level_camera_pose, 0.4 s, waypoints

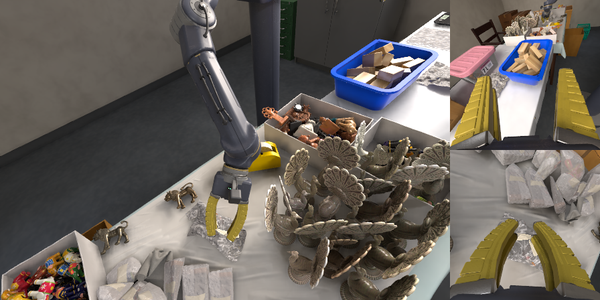R -97 563 253, -32 72 -62, -95 -26 19, 27. L 708 364 1154, -43 31 -85, -88 9 47, 110. Camera 613, -11 71 69, 99 15 0
R476641313468572438405474519027 L677591539457531415412509547110

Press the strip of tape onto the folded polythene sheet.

R476645313459569441409465522026
